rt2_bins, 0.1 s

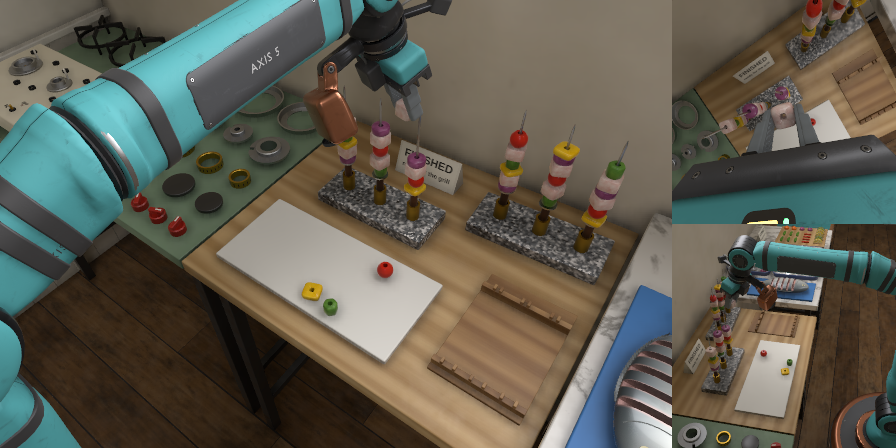R 716 -83 292, 32 -15 -93, -41 -91 0, 28. Camera 120 -371 737, 55 41 -73, 54 -84 -6

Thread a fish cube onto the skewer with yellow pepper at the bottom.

0 134 127 124 128 129 130 193
